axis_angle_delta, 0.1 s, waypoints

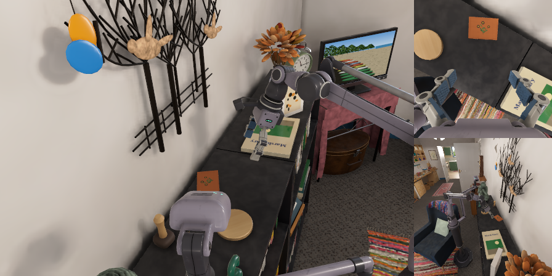R 458 180 114, 13 36 -92, 95 -31 1, 106. Camera -205 515 639, 80 -25 -54, -35 -93 -10

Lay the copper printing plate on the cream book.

position: 1.6 4.7 -2.7; rotation: 0.97 -0.22 -0.13 3.7
